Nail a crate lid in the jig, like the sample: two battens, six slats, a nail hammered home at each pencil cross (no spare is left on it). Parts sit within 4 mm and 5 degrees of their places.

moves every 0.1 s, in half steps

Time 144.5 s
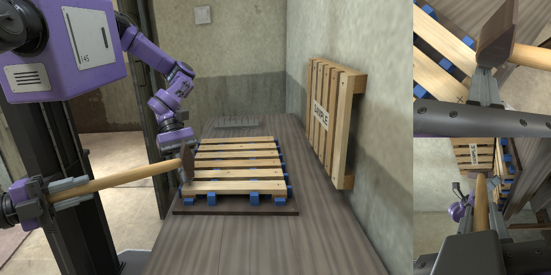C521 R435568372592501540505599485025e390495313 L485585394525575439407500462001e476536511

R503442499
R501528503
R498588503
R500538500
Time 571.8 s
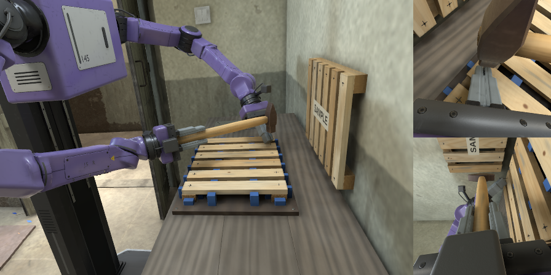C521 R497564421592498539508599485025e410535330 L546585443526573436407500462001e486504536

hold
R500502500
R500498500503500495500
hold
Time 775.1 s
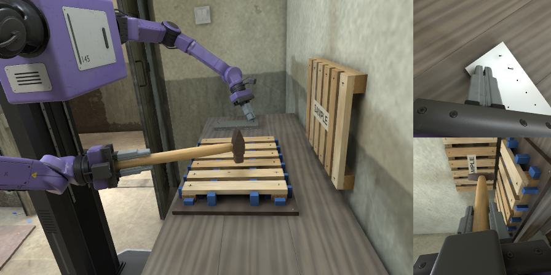C521 R465566392598502521502599485025e386515319 L546593529533584457420500440002e462496566

R599478461505498482500 L502478504480500486500
R607480457505500482500e521520505 L502476504485500490500
R597496460504500483500 L505480496490500490500
R584514465503500485500 L507490490488500489500
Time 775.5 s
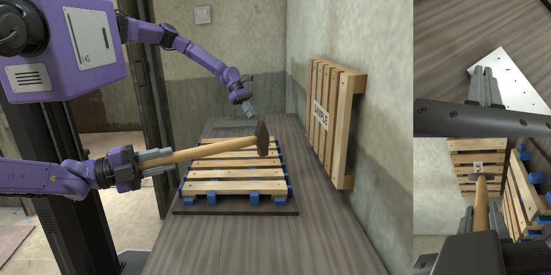C521 R481564386597495523508599487025e390516318 L547590530538578450420500440002e459497568

R555518477 L507498490
R531512487501502491500 L503506495
L501520498497500498500
L500532500
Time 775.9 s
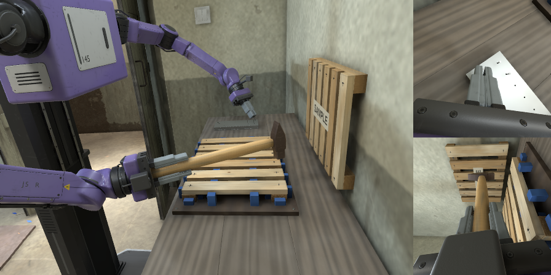C521 R488567383597492522511598487025e392520320 L548590528541574447420500440002e458499568

R500496500502500494500 L497530501
L497520501500500500504
L500474500
L501430491502500501490
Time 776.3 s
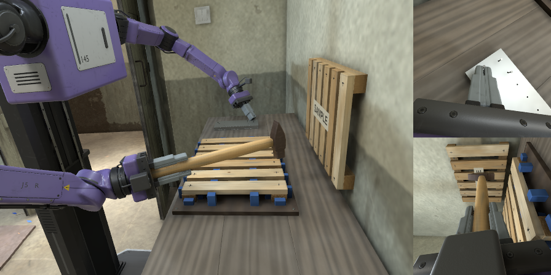C521 R488567383597492522512598487025e392520320 L547592529541573446420500440001e459501567

L499412458502504501500
L492424419502508501500
L488454383502512501500
L490478365502514501500
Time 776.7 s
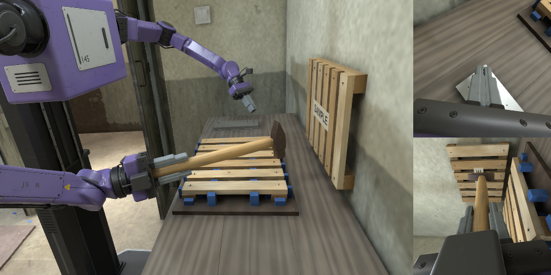C521 R488567383597492522512598487025e392520320 L547580519539574445418500442001e457495569

L492492356502516501500
L491496353500516500500
L488496354500516500500
R497496501 L487498353500514500500
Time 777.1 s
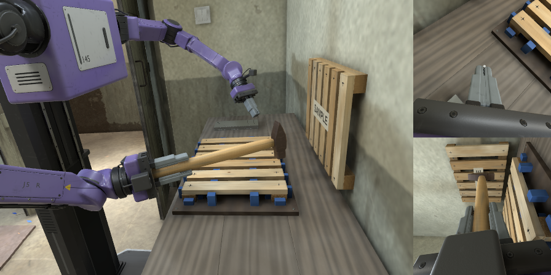C521 R488567383597492522511598487025e392520320 L545580496534575443414500449001e465494564

L487496353502514501500
L488498354502514501500e576482428
L488498354502516501500
L488498354502516501500
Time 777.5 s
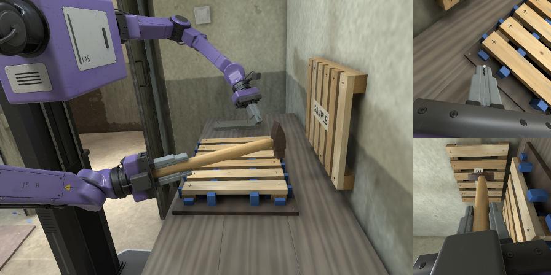C521 R488567383597492522511598487025e392520320 L544579473529575441410500456001e477492554

L488498354503516499500
L487498356503514499500
L489498357501514498500
L488498354500514500500
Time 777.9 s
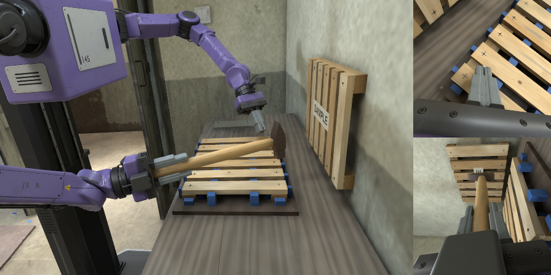C521 R488567383597492522511598487025e392520320 L542579450524576440407500464001e487490538

L488498354502516501500
L488498354502516501500e534510386
L488496354502516501500
L487500356500514500500
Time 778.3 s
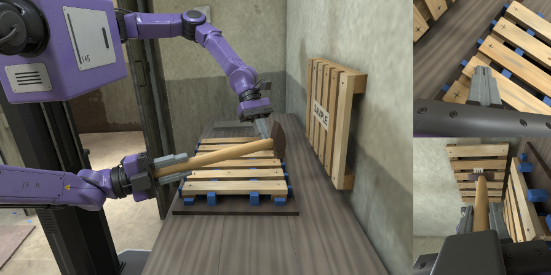C521 R488567383597492522511598487025e392520320 L540579427518577439404500472001e493492521

L491512361500512500500
L492526376500510500500
L496524413
L497516452500504500500
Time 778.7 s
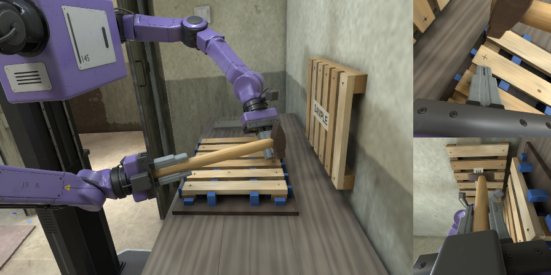C521 R488567383597492522511599487025e392520320 L539582407513577438402499478001e494498504

L500506483
hold
hold
hold
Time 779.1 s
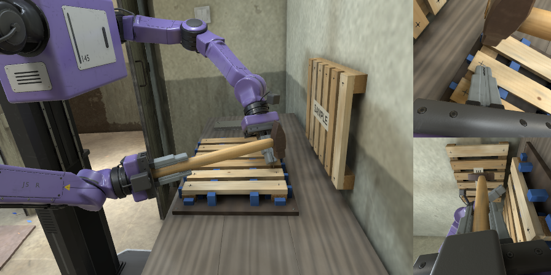C521 R488567383597492522511598487025e392520320 L539583404513577438402500479001e493500501

hold
L504502491504500501500
L506504480507500500500
L507506478
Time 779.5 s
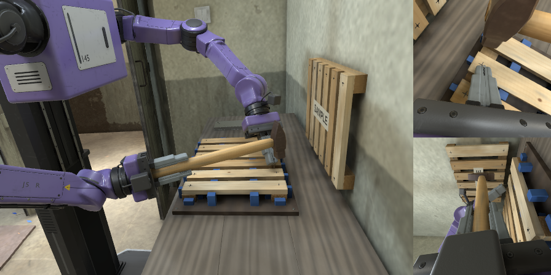C521 R488567383597492522511598487025e392520320 L540583403513578439402500479001e493500499

L503508485
L502510494
L500510500
L499508502
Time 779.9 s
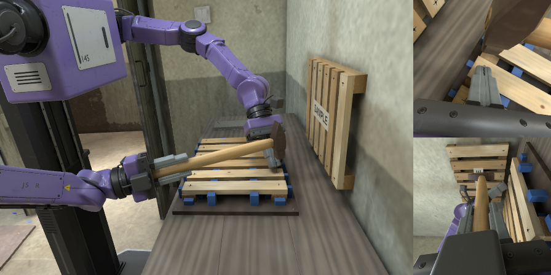C521 R488567383597492522511599487025e392520320 L540585401513579440402500479001e492501496

hold
hold
hold
R500488514500500500500
